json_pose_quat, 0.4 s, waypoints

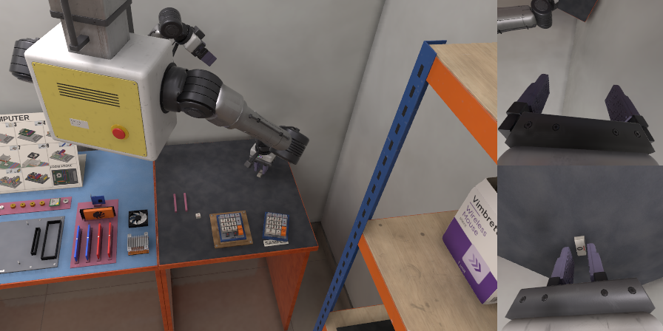R 436 -366 40, 0 0 -100, 23 97 0, 25. L 456 -118 517, 42 -53 -74, 78 62 -1, 94. Base. Camera -838 -524 1298, 71 12 -70, 23 -97 7
{"right": {"position": [0.436, -0.366, 0.040], "rotation": [0.002, -0.114, -0.993, 0.001], "gripper": 0.025}, "left": {"position": [0.456, -0.118, 0.517], "rotation": [0.325, 0.403, 0.840, -0.161], "gripper": 0.094}, "base": [0.000, 0.000, 0.000]}

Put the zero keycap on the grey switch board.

{"right": {"position": [0.440, -0.366, 0.037], "rotation": [-0.001, -0.131, -0.991, -0.002]}}
